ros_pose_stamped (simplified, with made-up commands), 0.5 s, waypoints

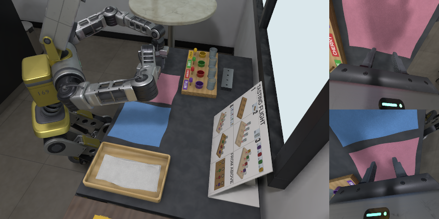R 412 -92 857, 0 0 -100, -80 60 0, 46. L 521 54 857, 0 0 -100, -80 60 0, 45. Base. Camera 116 -969 1665, 28 62 -73, 92 -39 1
right_pose: {position: {x: 0.4122, y: -0.0923, z: 0.8568}, orientation: {x: 0.448, y: -0.894, z: 0.000, w: 0.001}}
right_gripper: {position: 0.0456}
left_pose: {position: {x: 0.5211, y: 0.0540, z: 0.8570}, orientation: {x: 0.446, y: -0.895, z: 0.002, w: 0.001}}
left_gripper: {position: 0.0452}
base: {forward: 0.0000, left: 0.0000, turn_left: 0.000}

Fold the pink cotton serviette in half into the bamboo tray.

right_pose: {position: {x: 0.4134, y: -0.0928, z: 0.7935}, orientation: {x: 0.448, y: -0.894, z: 0.001, w: 0.000}}
left_pose: {position: {x: 0.5237, y: 0.0528, z: 0.7931}, orientation: {x: 0.447, y: -0.895, z: 0.002, w: 0.001}}
